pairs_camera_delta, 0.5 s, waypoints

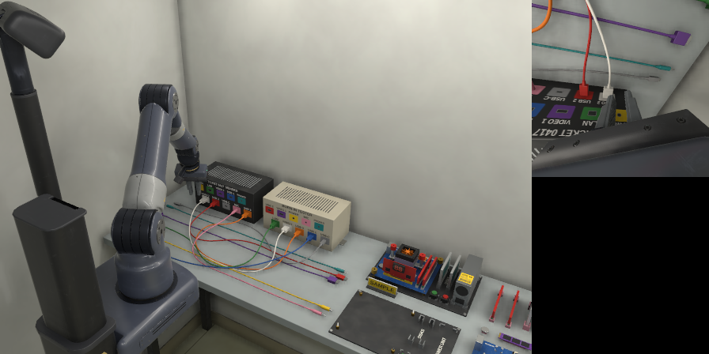R -263 53 1873, 3 72 69, -100 -3 8, 19. Base. Camera 1825, -1 -88 -48

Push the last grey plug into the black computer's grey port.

position x=-39 y=-8 z=+15 rotation rx=-0.8 ry=-28.1 rz=-15.1 | base forward=+0 left=+0 turn_left=+0.0
